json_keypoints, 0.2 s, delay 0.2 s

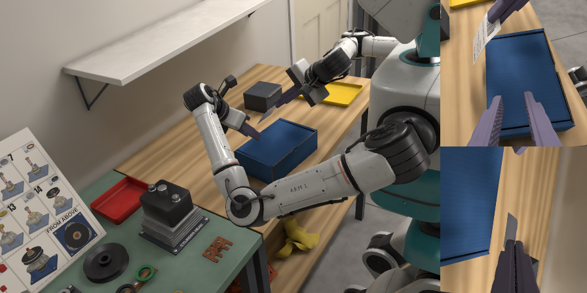R 479 -75 174, 75 -9 -65, 65 -8 76, 0. L 492 74 143, -10 -63 -77, -99 15 0, 32. Base. Camera -83 849 761, 56 -61 -56, -79 -59 -15
{"right": {"points": [388.8, -63.8, 252.2, 472.5, -74.0, 166.2, 485.5, -75.6, 181.4]}, "left": {"points": [503.8, 150.5, 234.6, 466.7, 78.2, 142.6, 517.7, 70.4, 142.6]}, "base": [0.0, 0.0, 0.000]}

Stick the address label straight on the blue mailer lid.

{"right": {"points": [365.7, 1.5, 250.0, 447.7, -10.3, 162.5, 460.8, -12.3, 177.4]}, "left": {"points": [503.7, 150.5, 234.5, 468.5, 77.9, 142.5, 515.6, 70.7, 142.5]}, "base": [0.1, 0.0, 0.000]}
